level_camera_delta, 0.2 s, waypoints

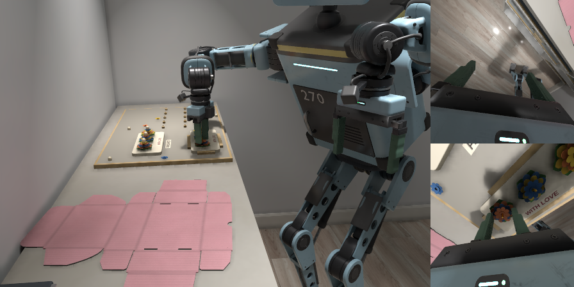R -56 434 1299, 1 100 0, 43 0 90, 40. L 274 277 698, 0 100 0, -55 0 83, 110. Base. Camera 491, -1 33 94, 100 2 0

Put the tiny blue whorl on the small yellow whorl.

R488479493500503500495 L500500500 B500500500
